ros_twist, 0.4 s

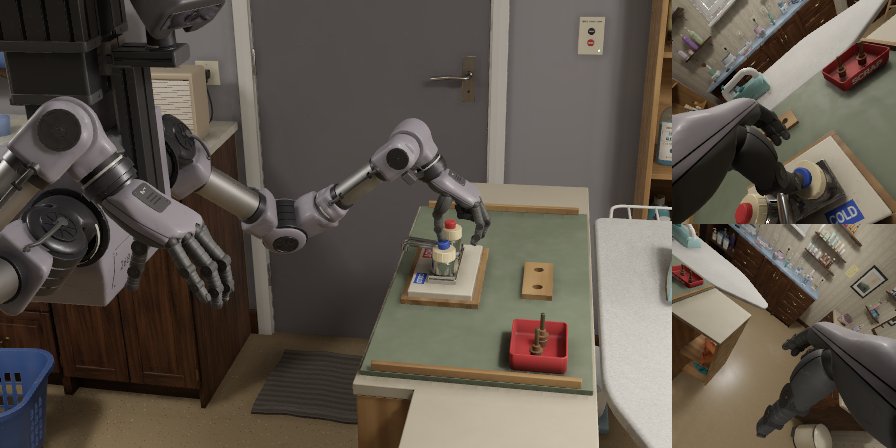R 306 -369 417, 0 0 -100, 100 0 0, 96, tips 15 -12 123, 26 105 124, 5 106 125, -16 106 122, -40 102 103. L 567 443 133, -1 1 -100, -100 2 1, 50, tips 16 -11 124, 23 -76 126, 5 -76 125, -11 -40 66, -27 -38 59. Base. Camera 728 -1313 927, -21 89 -40, 98 21 -4

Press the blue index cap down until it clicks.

right_twist: {linear: {x: 0.000, y: 0.000, z: 0.000}, angular: {x: 0.00, y: 0.00, z: 0.00}}
right_gripper: {position: 0.096}
right_thumb: {thumb_x: 0.000, thumb_y: 0.000, thumb_z: 0.000}
right_index: {index_x: 0.000, index_y: 0.000, index_z: 0.000}
right_middle: {middle_x: 0.000, middle_y: 0.000, middle_z: 0.000}
right_ring: {ring_x: 0.000, ring_y: 0.000, ring_z: 0.000}
right_little: {little_x: 0.000, little_y: 0.000, little_z: 0.000}
left_twist: {linear: {x: 0.000, y: -0.002, z: -0.014}, angular: {x: 0.00, y: 0.00, z: 0.00}}
left_gripper: {position: 0.035}
left_thumb: {thumb_x: -0.003, thumb_y: -0.010, thumb_z: -0.001}
left_index: {index_x: 0.000, index_y: 0.000, index_z: 0.000}
left_middle: {middle_x: 0.000, middle_y: 0.000, middle_z: 0.000}
left_ring: {ring_x: 0.000, ring_y: 0.000, ring_z: 0.000}
left_little: {little_x: 0.000, little_y: 0.000, little_z: 0.000}
cmd_vel: {linear: {x: 0.000, y: 0.000}, angular: {z: 0.000}}
